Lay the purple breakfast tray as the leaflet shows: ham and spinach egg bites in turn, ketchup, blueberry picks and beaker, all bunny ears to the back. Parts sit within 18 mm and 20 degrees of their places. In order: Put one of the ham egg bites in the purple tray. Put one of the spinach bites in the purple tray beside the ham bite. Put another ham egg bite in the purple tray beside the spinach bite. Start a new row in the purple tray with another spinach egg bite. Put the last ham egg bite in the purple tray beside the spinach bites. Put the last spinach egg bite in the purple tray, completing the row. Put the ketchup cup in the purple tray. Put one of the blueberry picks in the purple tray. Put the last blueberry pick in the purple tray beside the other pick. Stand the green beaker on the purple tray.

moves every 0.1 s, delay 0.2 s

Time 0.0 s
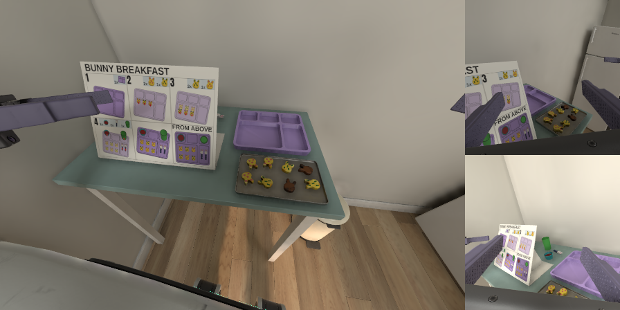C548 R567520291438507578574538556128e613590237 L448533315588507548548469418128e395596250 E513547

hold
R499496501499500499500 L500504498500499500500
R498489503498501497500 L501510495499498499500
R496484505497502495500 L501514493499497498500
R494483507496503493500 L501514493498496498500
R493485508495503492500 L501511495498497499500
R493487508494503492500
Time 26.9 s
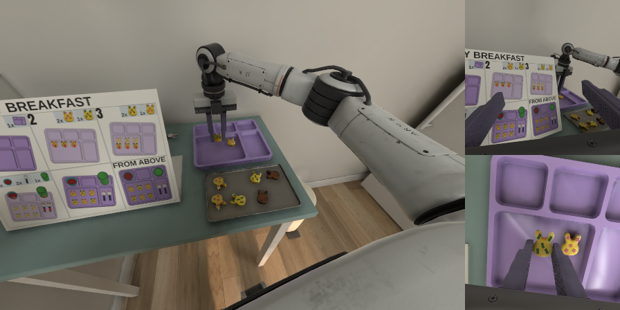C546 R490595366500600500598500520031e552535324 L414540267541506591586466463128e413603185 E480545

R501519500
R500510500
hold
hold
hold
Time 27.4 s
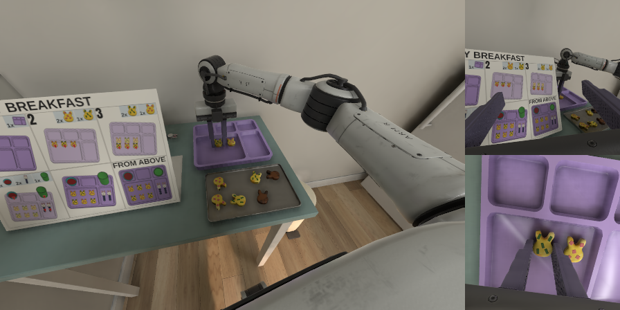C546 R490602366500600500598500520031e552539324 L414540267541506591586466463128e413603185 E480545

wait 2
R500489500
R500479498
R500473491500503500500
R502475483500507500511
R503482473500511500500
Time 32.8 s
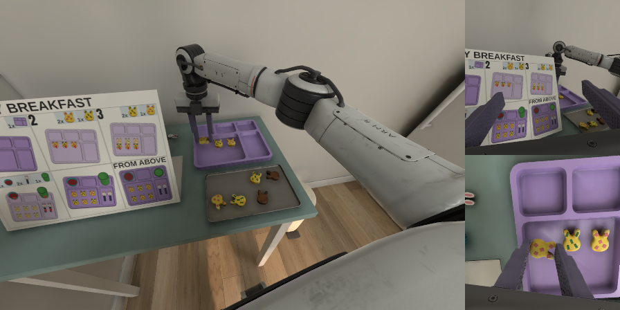C546 R477595365500600500600500508041e537534320 L414541267541506591587466463128e413603185 E480545

R500500500500452500500
R499500500500452500500
R500500500500453500500
R500500500500453500500
R500500500500453500500
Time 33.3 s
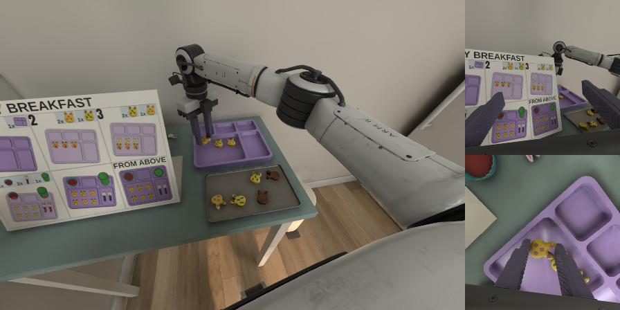C546 R477595365500600500555500583041e537534320 L414541267541506591586466463128e413603185 E480545

R500500500500456500500
R500500500500473500500
R500500500500491500500
hold
R500500500500500500500
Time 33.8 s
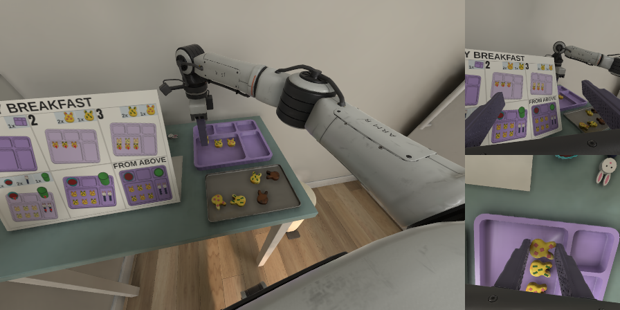C546 R477595365500600500482500598041e537534320 L414541267541506591586466463128e413603185 E480545

hold
R500502500
R500511500
R500520501500500500507
R500518501
R500509500
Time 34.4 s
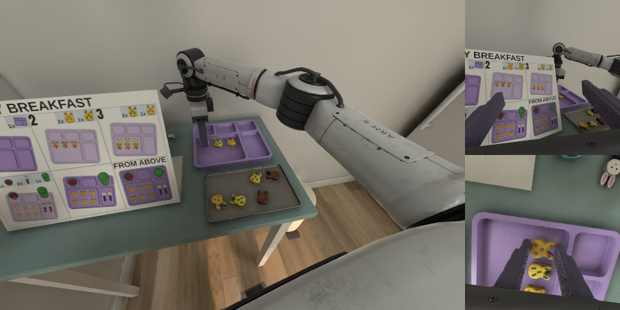C546 R477599365500600500480500598041e537535320 L414541267541506591586466463128e413603185 E480545

R500503500
R500502500
hold
hold
hold
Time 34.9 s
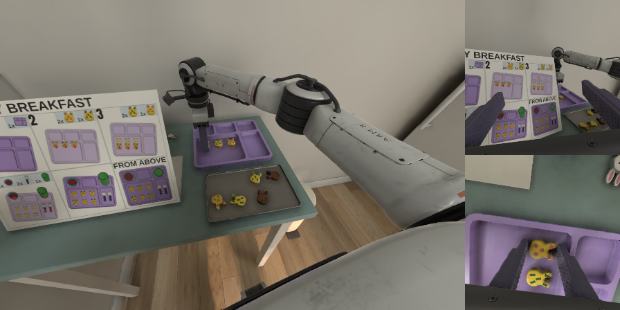C546 R477603365500600500480500598048e537538320 L414541267541506591586466463128e413603185 E480545

hold
R500489500
R500477500
R500463500
R501455498
R504455492499498502500
R508461484499497504511
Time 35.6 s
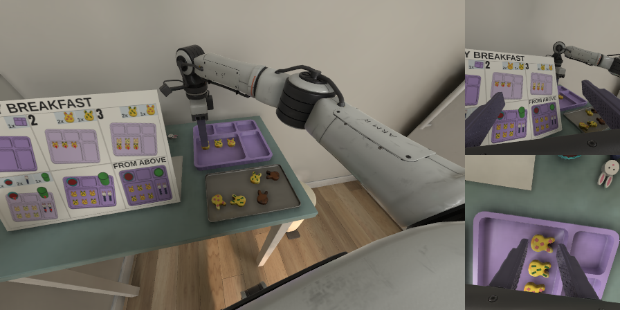C546 R477593366500600500480500598048e537533320 L414541267541506591586466463128e413603185 E480545

R513470474498496507500
R516478466497494508500
R519485462497493509500
R520491459496493510500
R520497458495492510500
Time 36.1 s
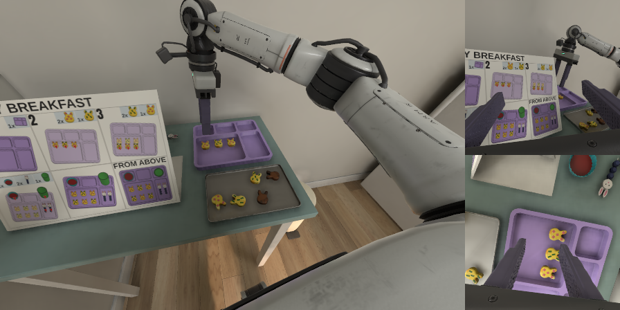C546 R482574355491600498474499596059e554526323 L414541267541506591586466463128e413603185 E480545

R519502458495492510500
R519508458495493510500
R520514458494492510500
R520520458493492510500
R519525459494493509500
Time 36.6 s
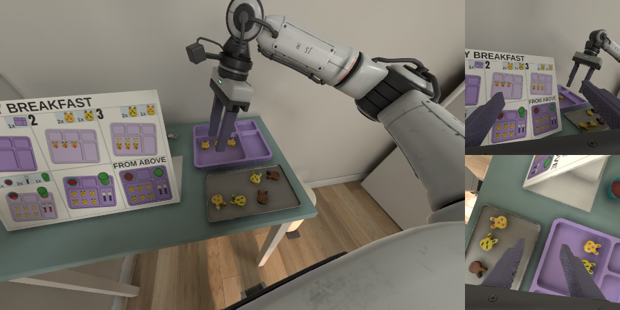C546 R493572332473596490461498592059e581533322 L414541267541506591586466463128e414603185 E480545

R518529461494493508500
R516530464494493508500
R513527472495495506500
R509522481497496504500
R504513490
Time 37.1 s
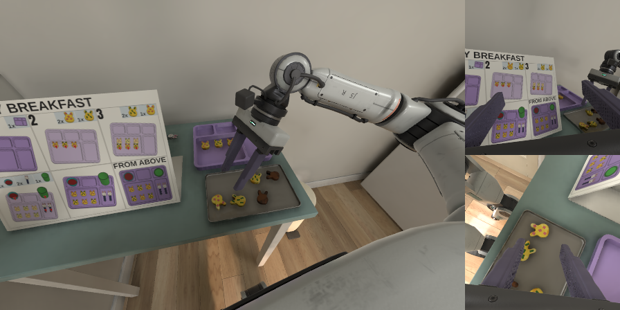C546 R504586311459588476448499586059e603546313 L414541267541506591586466463128e413603185 E480545

hold
hold
hold
R500510500499501500500
R500519500
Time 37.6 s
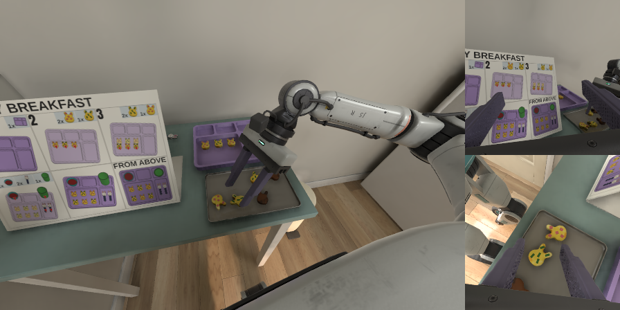C546 R506592305457586472445500584059e607549309 L414541267541506591586466463128e413603185 E480545

R500519500500501500500
R500514501501501500482
R500510500
R500506500
hold
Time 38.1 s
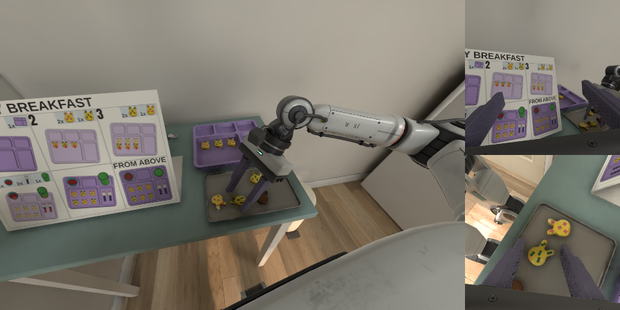C546 R506600305456586473447500585058e608552308 L414541267541506591586466463128e413603185 E480545

hold
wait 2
R500491500
R500480500e500490503
R499474504500503500500
R500476510500507500500
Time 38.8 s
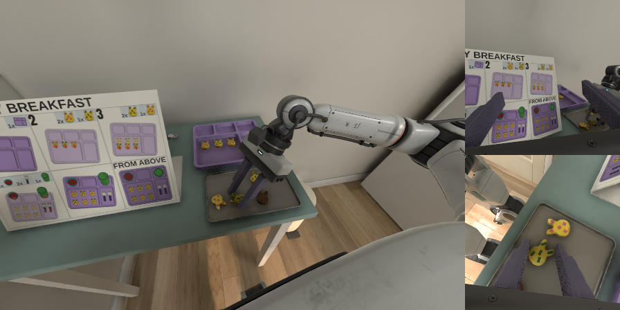C546 R506598305456586473447500585042e608551308 L414541267541506591586466463128e413603185 E480545

R500484517500511500500
R499493522499514500500
R498497525500516500500
R499498527500517500500
R499499526500517500500
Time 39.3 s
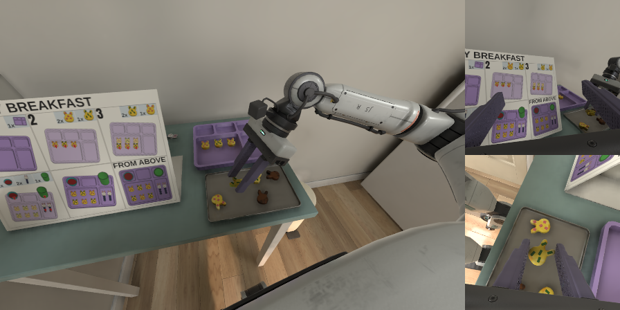C546 R506589314452586481464500593042e609547309 L414540267541506591586466463128e413603185 E480545

R499499526500518501500
R499500526501518500500
R499501526501517500500
R498502526500517500500
R499503526500517500500
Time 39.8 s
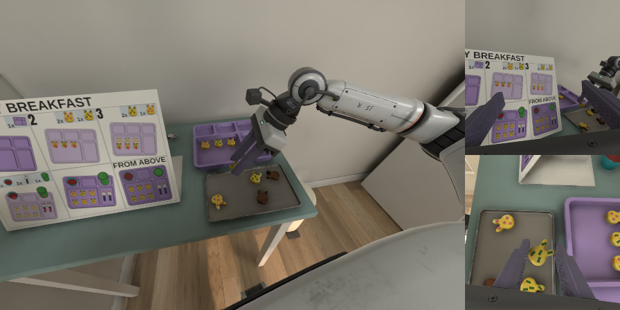C546 R505589328449586498497500600042e610546308 L414540267541506591586466463128e413603185 E480545

R499503526500517500500
R499503526500517500500
R499505526501517500500
R499506526501517500500e493498505
R499506524500516500500
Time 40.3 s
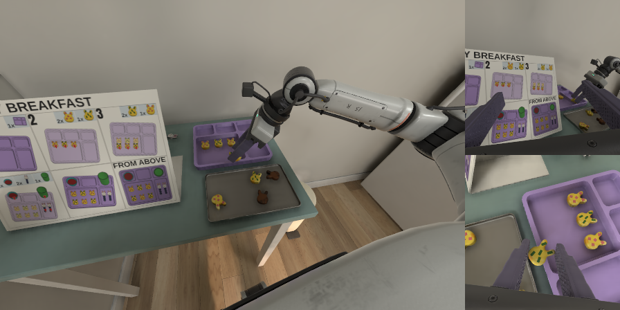C546 R504590341450586513526501597042e608546309 L414540267541506591586466463128e413603185 E480545

R499505522500515500500
R499505517500512500500
R500504512501508500500
R500502506
R500500502500501500500
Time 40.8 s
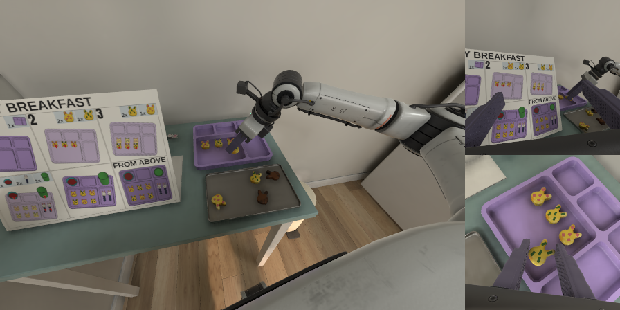C546 R504593354456586527554500584042e604547312 L414540267541506591586466463128e413603185 E480545

hold
hold
R500512499
R499522499500500500507
R499518500
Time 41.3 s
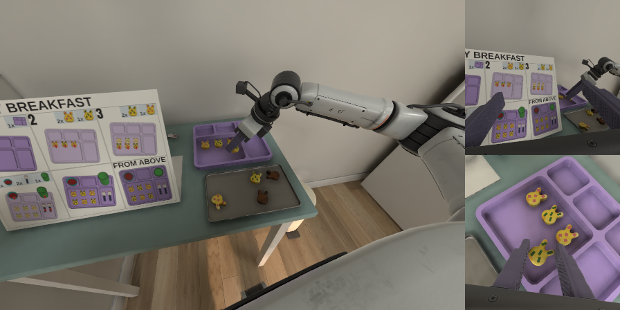C546 R504594356457586529555500583042e603547313 L414540267541506591586466463128e413603185 E480545

R500509500
hold
hold
R500501500
hold
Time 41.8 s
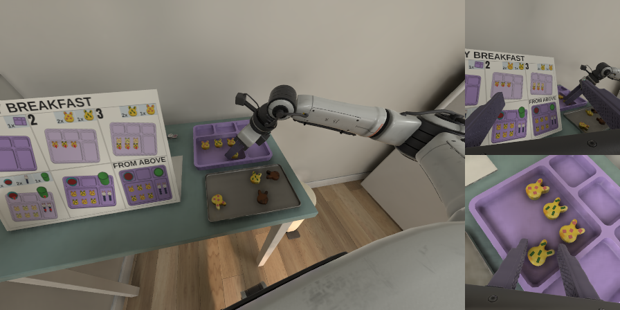C546 R503601355457586529555500583049e603550312 L414540267541506591586466463128e413603185 E480545

hold
hold
R500489500
R500478499500499500500
R499474494499497498500
R498476488498494497510
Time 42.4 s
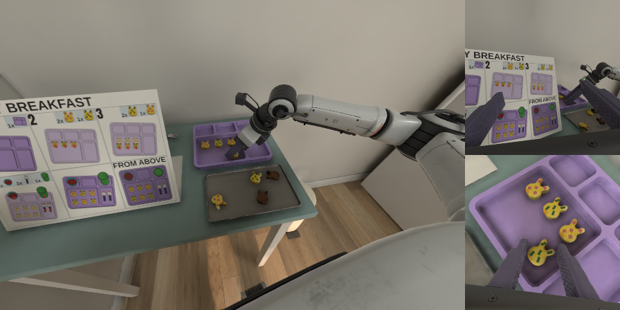C546 R503599355457586528555500583049e603549312 L414540267541506591586466463128e413603185 E480545

R496483481497490495500
R494492475497486493500
R493497472496485492500
R494498471496485491500
R494499470497484491500
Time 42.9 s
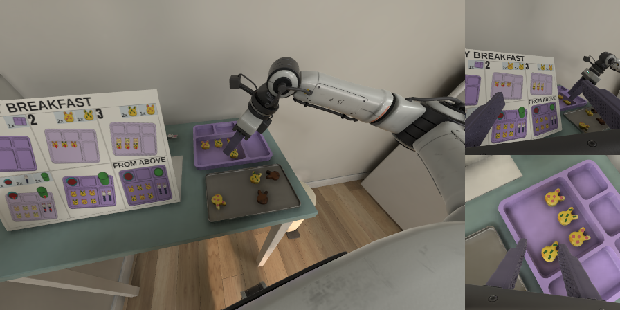C546 R502589347460590519542499591060e600544315 L414540267541506591586466463128e413603185 E480545

R494500470498484491500e481491509
R494501470498484491500 Le500500500
R494501470498484491500
R494503470499484491500
R494505470500484491500
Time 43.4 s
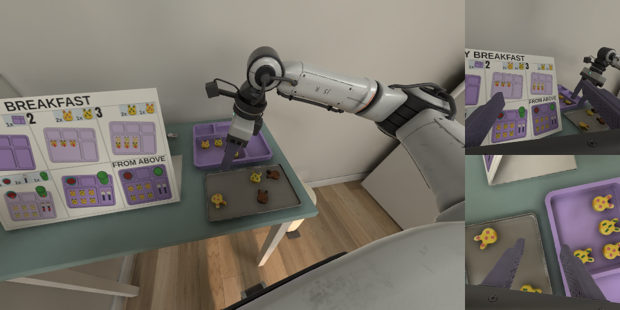C546 R499588331473596504513499599059e590540320 L414540267541506591587466463128e413603185 E480545

R494505470500485491500
R494505470501485491500
R494506472501485491500
R495507475501487492500
R496506480501490494500
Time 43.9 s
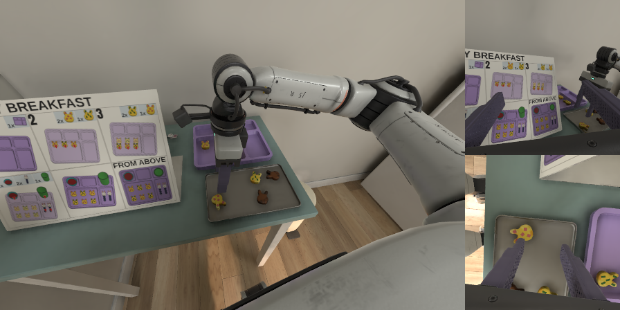C546 R495591314490599499483499599059e575538324 L414540267541506591586466463128e413603185 E480545

R498504486501493496500
R499502493501496499500
R499501498500499500500
hold
hold
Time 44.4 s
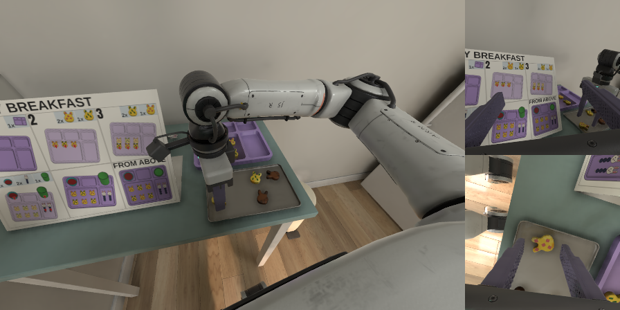C546 R494593305500600501466499594059e565537325 L414540267541506591586466463128e413603185 E480545

R500510501
R501519501
R501519501
R500514500500500500482
R500509500
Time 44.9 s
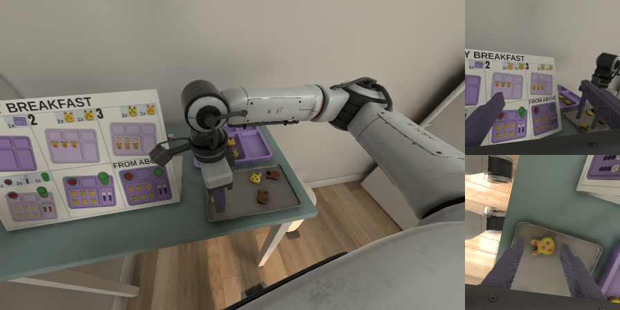C546 R494596305500600500466500594059e565539325 L414540267541506591586466463128e413603185 E480545

R500506500
hold
hold
hold
R500500500
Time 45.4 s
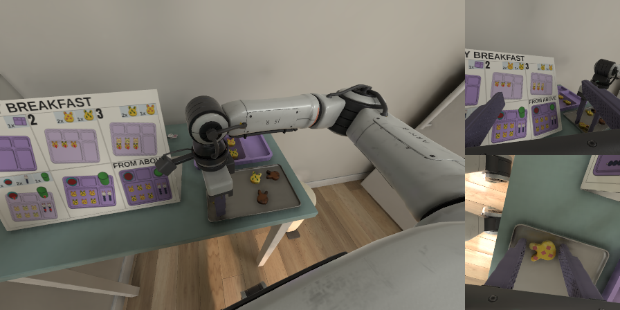C546 R494602305500600500466500594044e566542324 L414540267541506591586466463128e413603185 E480545

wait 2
R500489500
R500477501
R500466509500503500500
R500460519500507500500
R500462529500512500500e504469498
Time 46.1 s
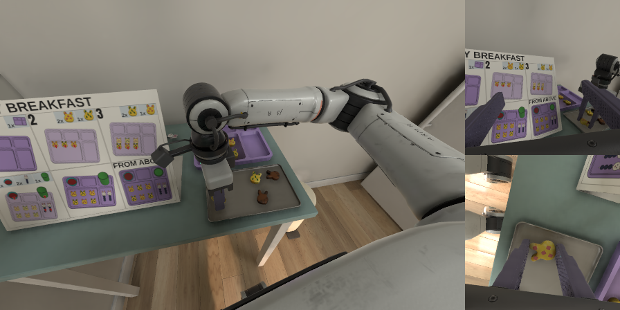C546 R494596305500600500467500594043e566540325 L414540267541506591586466463128e413603185 E480545

R500469538500515500500e505470497
R501479544500516500500
R501490546500517500500
R501503546501518500500
R500514545501517500500
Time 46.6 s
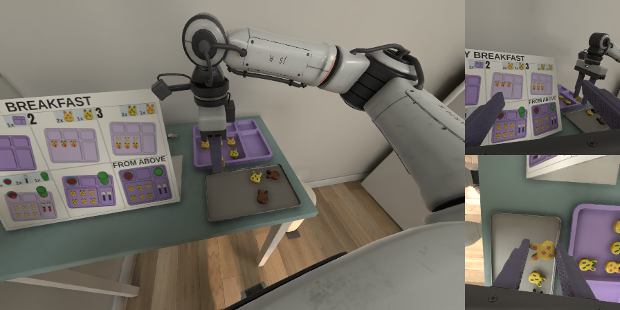C546 R494579325500600499492501600043e567527324 L414540267541506591587466463128e413603185 E480545

R500525543501516500500
R500531540501515500500
R500530531501512500500
R500526521501511500500
R500515511501524500500
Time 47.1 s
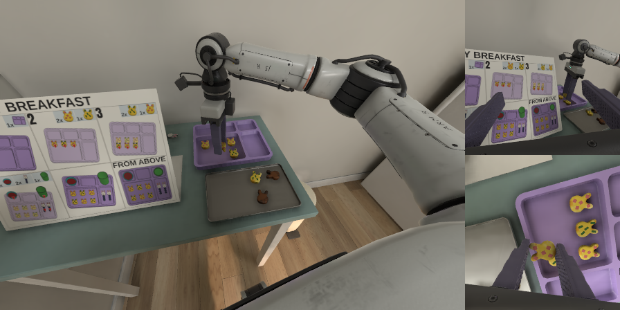C546 R494589348500600499523501597043e565531324 L414540267541506591587466463128e413603185 E480545

R500505503501539500500
R500500500501546500500
R500500500500548500500
R500500500500548500500
R499500499500547500500
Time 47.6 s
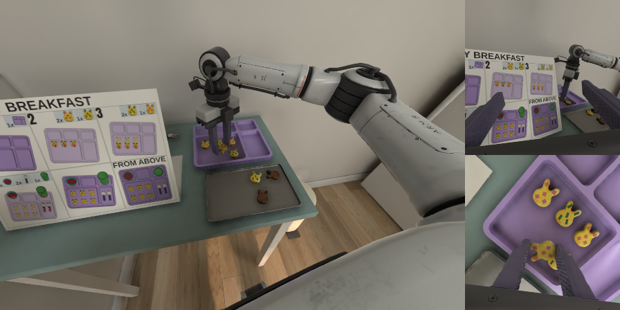C546 R494595352500600500576500565043e564534325 L414540267541506591586466463128e413603185 E480545

R500500499500547500500
R500500500500548500500
R500500500500548500500
R500500500500547500500
R500500500500547500500
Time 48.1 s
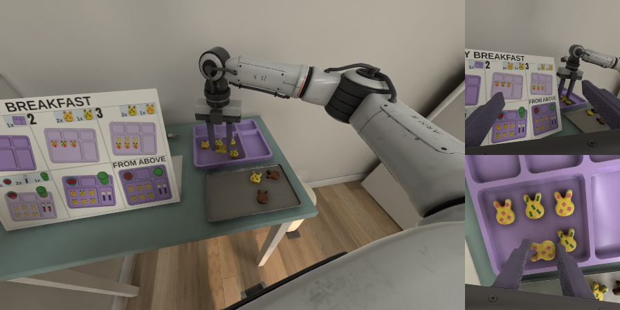C546 R494595352500600500598500480043e564534325 L414540267541506591586466463128e413603185 E480545

R500500500500548500500
R500500500500548500500
R500500500500548500500e500497500
R500500500500548500500
R500500500500544500500
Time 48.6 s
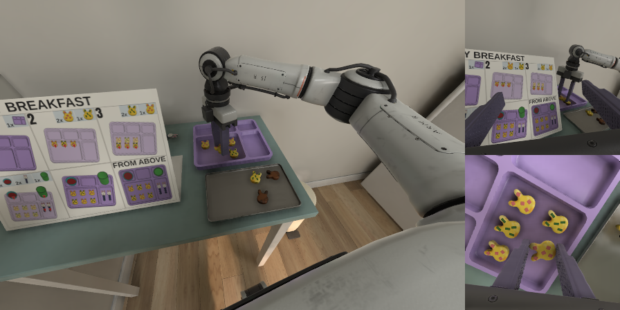C546 R494595352500600500544500410043e564534325 L414540267541506591586466463128e413603185 E480545

R500500500499527500500
R500500500
R500500500500501500500
hold
hold
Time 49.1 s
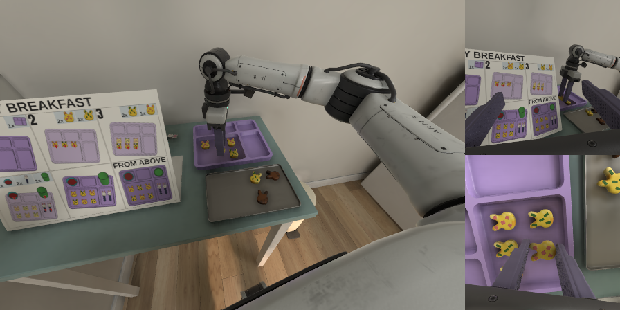C546 R494595352500600500494500400043e564534325 L414541267541506591586466463128e413603185 E480545

R500512500
R500522500500500500507
R500519500
R500509500
hold
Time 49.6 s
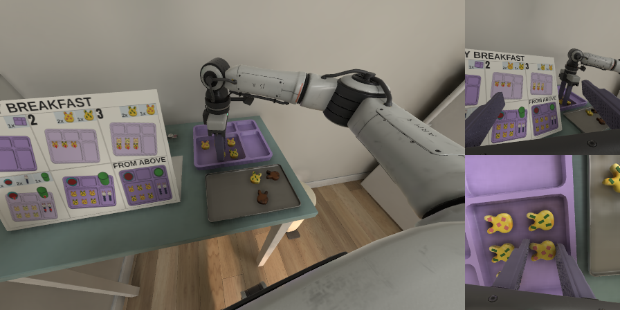C546 R494601352500600500494500400046e564536325 L414541267541506591586466463128e413603185 E480545

hold
hold
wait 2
R500489500
R500479500
R499476500
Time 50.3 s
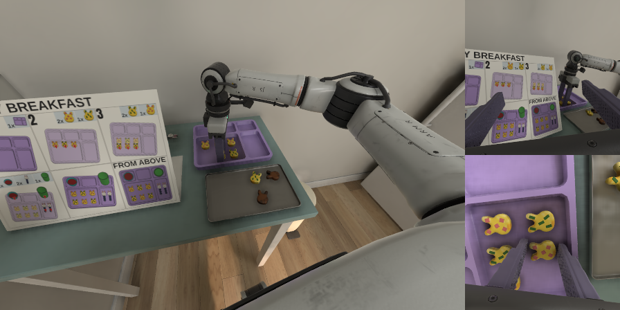C546 R494602352500600500494500400050e564537325 L414540267541506591586466463128e413603185 E480545

R500478500500497500509
R500487500500480500500
R500496500500461500500
R500500500500453500500
R500500500500452500500
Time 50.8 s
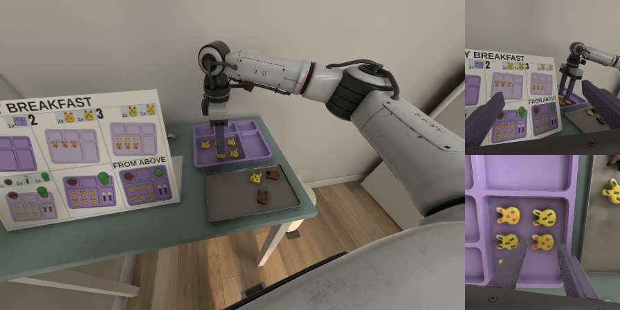C546 R494592352500600500516500401053e563533325 L414540267541506591586466463128e413603185 E480545

R500500500500451500500
R500501500500451500500
R500501500500452500500
R500500500500452500500
R500500500501451500500
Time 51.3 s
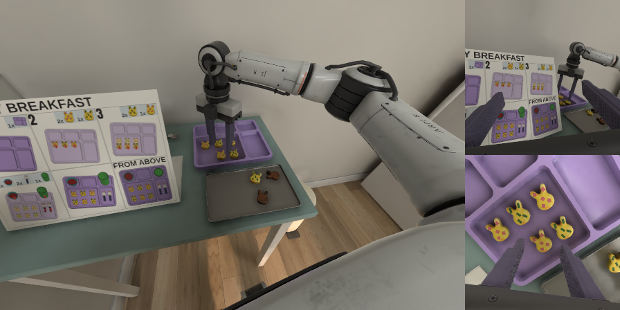C546 R494592352500600500588500453059e563533325 L414541267541506591586466463128e413603185 E480545

R500500500501451500500
R500500500500452500500
R500500500500452500500
R500500500500451500500
R501499500500455501500
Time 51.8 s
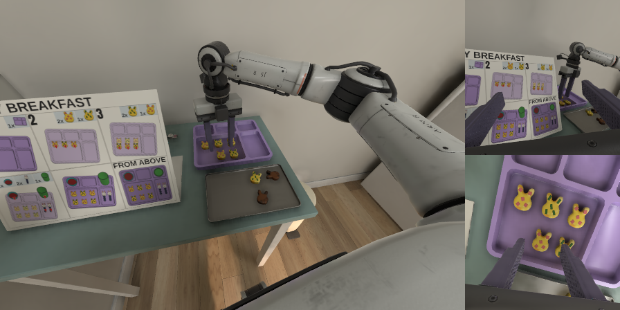C546 R494592352500600500591500542059e563533325 L414541267541506591586466463128e413603185 E480545

R506497496502472502500
R511496490504491505500
R517494484506499509500
R523494480507500511500e554501490
R526496477508500512500
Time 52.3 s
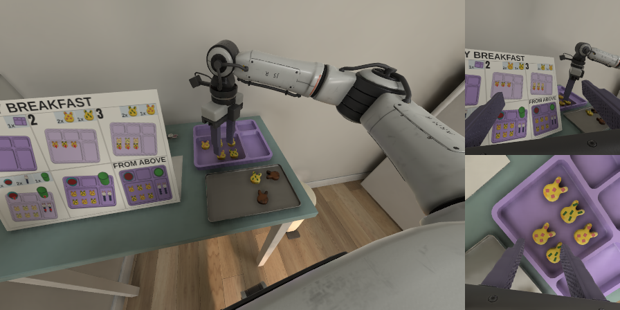C546 R497591349494600505557500582059e570534324 L414541267541506591586466463128e413603185 E480545

R527498476508500512500
R528500475507500513500
R528502475508500513500
R526505476508500512500
R523506479506500510500
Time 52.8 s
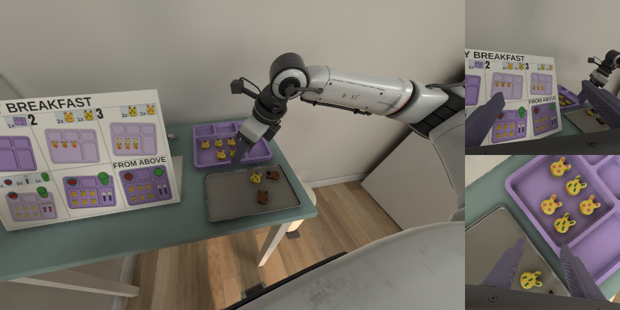C546 R512589336471593520557500582059e602537314 L414540267541506591586466463128e413603185 E480545

R517505483505500508500
R512505488504500506500
R506503494
hold
hold
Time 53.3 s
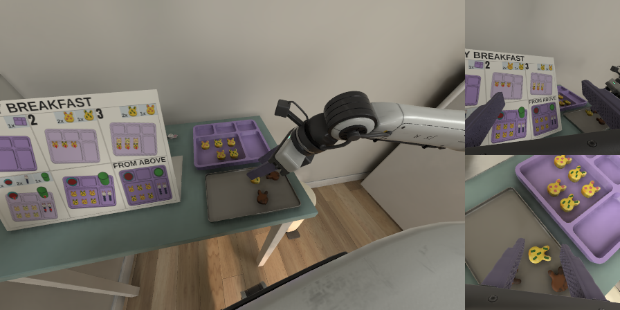C546 R522592327456585531557500582059e625540294 L414540267541506591586466463128e413603185 E480545

hold
R500510500
R499519501500499500500
R499520501
R500515500500500500483
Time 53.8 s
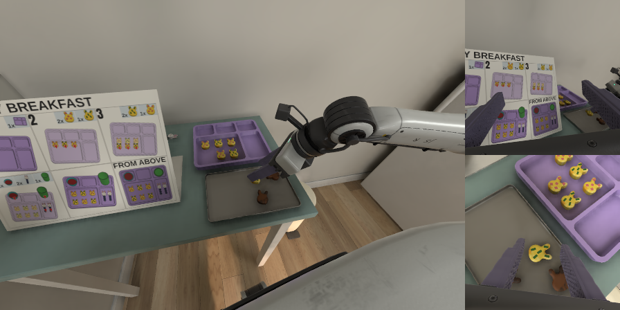C546 R522595327456585530557500582059e625540293 L414540267541506591586466463128e413603185 E480545

R500509500
R500506500
R500503500
hold
hold
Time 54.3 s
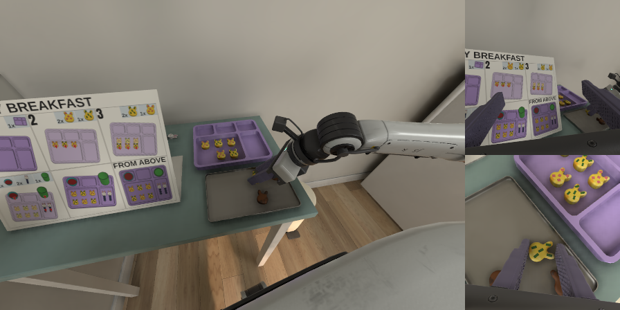C546 R522600327456585530556500583043e625542293 L414540267541506591586466463128e413603185 E480545

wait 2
R500492499
R499481500499499500500
R492473504500497500500
R484474509500494500500
R473483515500490500500e480496525
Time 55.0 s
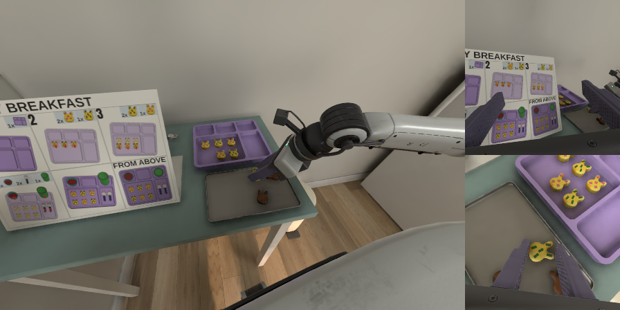C546 R521595327456585529555500583043e625541293 L414540267541506591586466463128e413603185 E480545

R465492518500488500500e472499530
R461497520500486500500e467501531
R460500521500485500500
R459503522501485500500
R459505521501486501500
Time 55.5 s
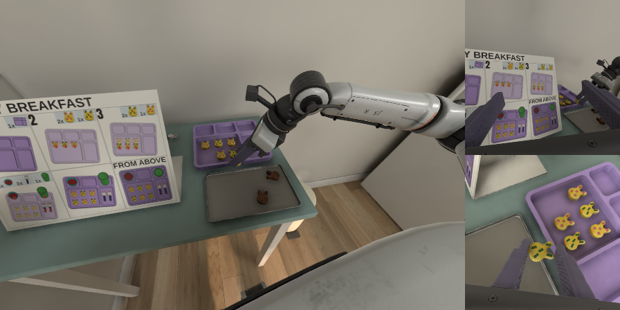C546 R504588336451585518536500593043e612540307 L414541267541506591587466463128e413603185 E480545

R461508520500487501500
R465509518500488501500
R473508514501490500500
R482506511501493500500
R491504506
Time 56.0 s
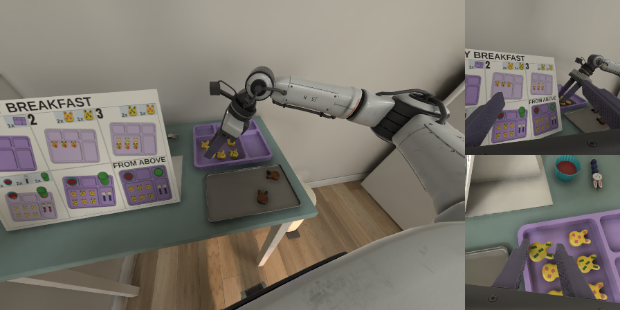C546 R483592347447585505510501599043e591543319 L414540267541506591587466463128e413603185 E480545

hold
hold
hold
hold
hold
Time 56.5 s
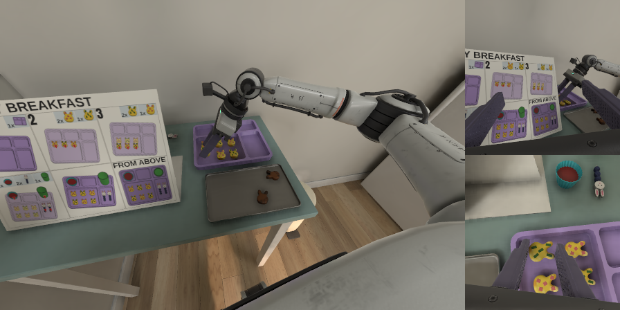C546 R479593349447585503506500600043e585544321 L414540267541506591586466463128e413603185 E480545

R500512500
R500522500500500500507
R500519500
R500509500
hold
R500501500
